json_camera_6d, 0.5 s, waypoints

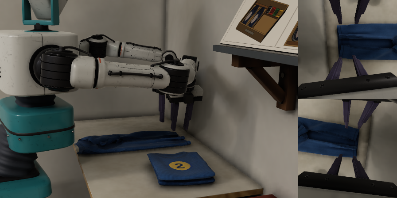R 120 106 1429, -9 89 44, 95 -6 31, 41. L 79 83 1563, -2 98 21, -90 8 -44, 42. Base. Camera 489, 2 -98 -21
{"right": {"position": [0.120, 0.106, 1.429], "rotation": [-0.301, -0.449, 0.841, 0.949, -0.057, 0.309], "gripper": 0.041}, "left": {"position": [0.079, 0.083, 1.563], "rotation": [0.445, 0.193, -0.875, -0.896, 0.078, -0.438], "gripper": 0.042}, "base": [0.000, 0.000, 0.000]}

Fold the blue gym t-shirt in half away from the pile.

{"right": {"position": [0.132, 0.116, 1.459], "rotation": [-0.300, -0.451, 0.841, 0.950, -0.061, 0.307], "gripper": 0.041}, "left": {"position": [0.090, 0.092, 1.569], "rotation": [0.324, 0.205, -0.924, -0.946, 0.057, -0.319], "gripper": 0.042}, "base": [0.000, 0.000, 0.000]}
